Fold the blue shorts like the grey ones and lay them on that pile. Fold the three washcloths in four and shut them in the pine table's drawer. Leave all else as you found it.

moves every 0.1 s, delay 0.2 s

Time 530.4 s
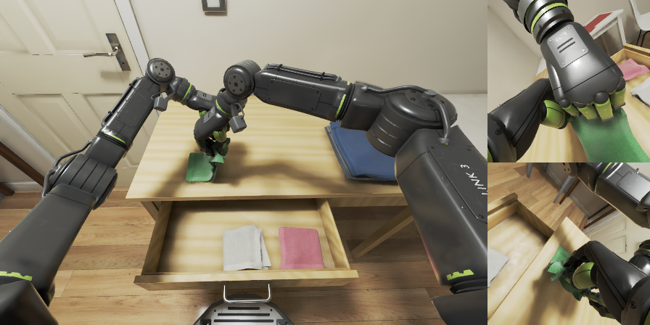C549 R482605350516598508401516497001t515540624i520558625m503555626r488550621l473552609e564552314 L484603369524597495403524496000t515465624i522450626m503452626r488454622l473451610e423582307 E500549

R521518499500500496500 L520517499501500496500
R521518498501500495500e510503498 L520517499500500496500
R520517498501500495500e509501498 L520517499500500496500
R520517499500500495500 L521517498501500495500e511508499
R521517499500500495500 L520517498501500494500
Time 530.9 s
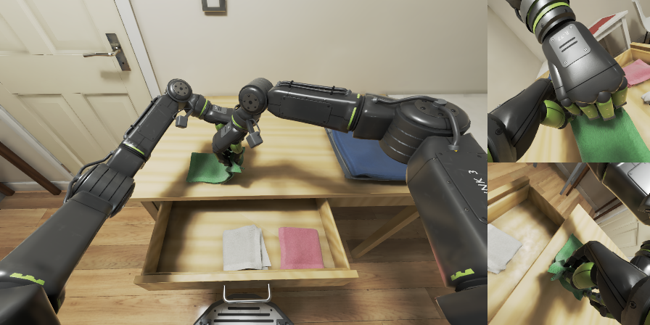C549 R493615350524597509403525497001t515540624i520558625m503555626r488550621l473552609e570554313 L495613369531595495405531497000t515465624i522449626m503452626r488454622l473451610e429587306 E500549

R519515499500500495500 L518514499501499495500
R517514499500500495500 L517514498500499495500
R513511498501500496500 L513510498501500496500
R509507498501500497500 L509507498501500497500
R505503499
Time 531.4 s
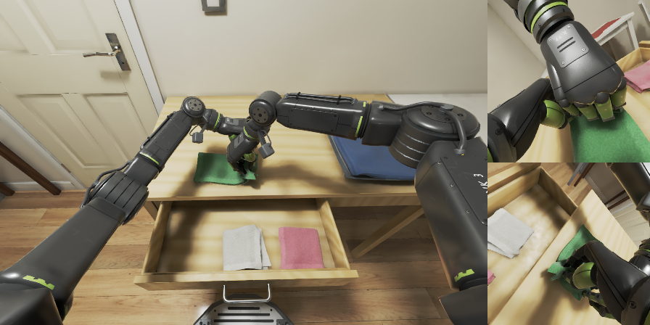C549 R502623350532594509405532497001t515540624i520558625m503555626r488550621l473552609e573556312 L504621369540592495408539496000t515465624i522449626m503452626r488454622l473451610e434591305 E500549

L501500499
hold
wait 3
R499499498 L499498499
L498498498
R499499499
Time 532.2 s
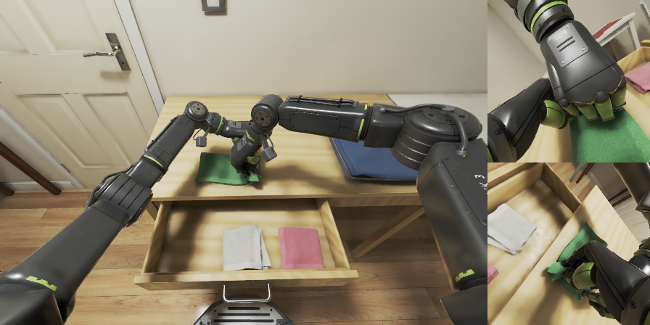C549 R504624350534594509406534497001t515540624i520558625m503555626r488550621l473552609e574556312 L506622369541591496409541496000t515465624i522449626m503452626r488454622l473451610e436593305 E500549

hold
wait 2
Rt504529485i500485494m502491495r500502501l499502500 L501499499t505467485i496519491m502508495r499497500l499498500
Rt502508495i501499498m501504498r499513502l498508501 L501498499499501500500t502486494i499499499m501492499r499486502l495487502
R501498499t500483501i501515500m501518499r499523501l499522501 L501498499t501511500i499481501m500476500r499477501l498474501
Rt500474502i501519501m500521500r500524499l501525500 L501498499500500500500t500522501i499477500m500476500r500477500l501476500
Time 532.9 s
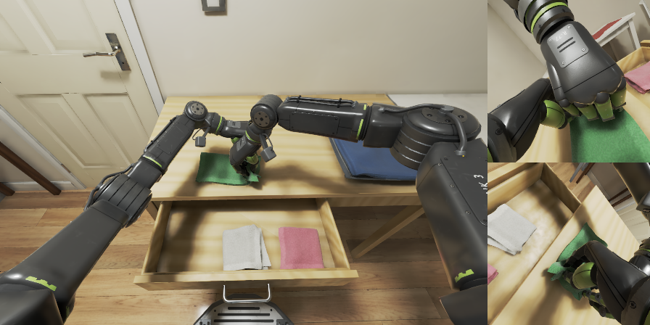C549 R504624350534594509406534497001t515540624i520558625m503555626r488551622l472553609e574556312 L506622369541591496409541496000t515465624i523449626m503452626r487453622l473450610e435593305 E500549

Rt500473502i500519501m501518500 Lt500526501i498477498m501483499r501480499
R500498499t500486500i500508500m500509500l501509499 L500498498t500513500i499487498m501490499r501489499l502493498
Rt500496500m500502500r500503500l500503499 Li499495499l501495499
R500497499r500501500 L500498499t500499500
Rt500501500 L500497499i500501500
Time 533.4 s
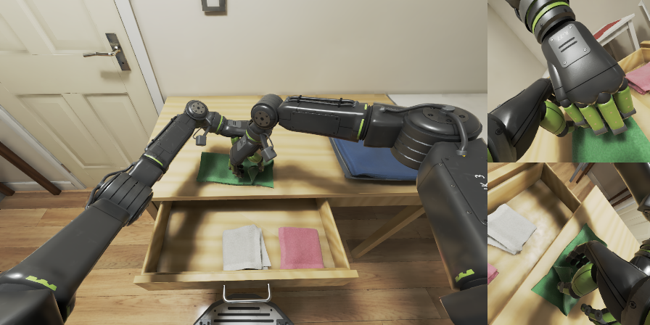C549 R504624350534594509406534497050t515514625i521579625m504579625r487578622l472580610e574556312 L506622369541591495409541497049t515486624i521421625m504423625r487422622l472422610e436592305 E500549

R500497499 L500496499
R500494499500500502500 L500494499500501502500
R500490499500500504500 L500491499500501505500
R499486499500500506500 L500486498500501506500
R499484499500501506500 L499484498500501505500
